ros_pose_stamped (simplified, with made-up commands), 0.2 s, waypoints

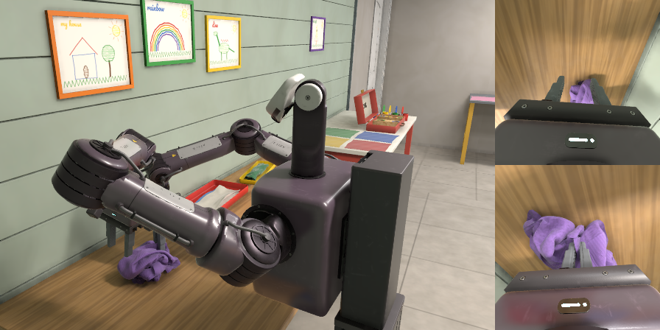R 574 -62 836, 0 0 -100, -98 21 0, 8. L 490 164 971, 18 -1 -98, 98 0 18, 50. Base. Camera -260 780 1486, 49 -82 -31, -86 -52 0
right_pose: {position: {x: 0.5741, y: -0.0617, z: 0.8358}, orientation: {x: -0.630, y: 0.776, z: 0.000, w: 0.001}}
right_gripper: {position: 0.0081}
left_pose: {position: {x: 0.4903, y: 0.1643, z: 0.9714}, orientation: {x: 0.703, y: 0.706, z: 0.060, w: 0.064}}
left_gripper: {position: 0.0501}
base: {forward: 0.0000, left: 0.0000, turn_left: 0.000}

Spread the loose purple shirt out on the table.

right_pose: {position: {x: 0.5707, y: -0.0595, z: 0.8804}, orientation: {x: -0.630, y: 0.776, z: 0.001, w: 0.000}}
right_gripper: {position: 0.0077}
left_pose: {position: {x: 0.4906, y: 0.1640, z: 0.9713}, orientation: {x: 0.703, y: 0.706, z: 0.060, w: 0.064}}
base: {forward: 0.0001, left: 0.0002, turn_left: 0.000}
